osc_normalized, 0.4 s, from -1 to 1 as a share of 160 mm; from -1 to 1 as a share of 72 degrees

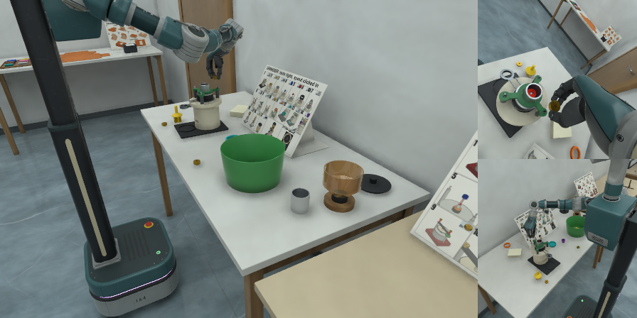R 543 60 980, -1 0 -100, -35 94 0, 18, tips 15 28 125, 24 61 125, 6 60 125, -10 43 56, -22 41 51. Base. Camera 29 -1288 1333, 36 80 -48, 90 -43 -4

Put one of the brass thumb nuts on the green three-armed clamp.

[0.010, -0.012, -0.086, -0.003, -0.002, 0.003, 0.94, 0.000, 0.000, 0.000, 0.000, 0.000, 0.000, 0.000, 0.000, 0.000, 0.000, 0.000, 0.000, 0.000, 0.000, 0.000, 0.000, 0.000, 0.000]
